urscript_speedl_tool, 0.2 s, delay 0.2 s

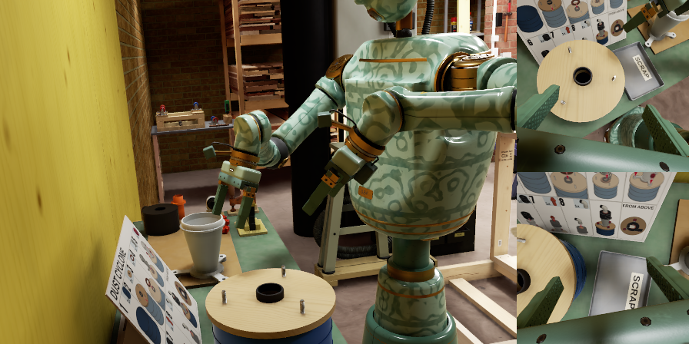R -92 371 1088, -33 93 -19, -50 0 87, 110. L 105 283 905, -54 80 28, 48 1 88, 110. Base. Camera 1436, -1 24 97, 100 6 0

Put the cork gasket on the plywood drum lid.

speedl(in_tool([0.000, 0.000, 0.000, 0.00, 0.00, 0.00]), a=5) # right
rq_move(0) # right
speedl(in_tool([0.002, 0.001, 0.001, 0.00, 0.00, 0.00]), a=5) # left
rq_move(0) # left
set_base([-0.007, -0.252, -0.18])
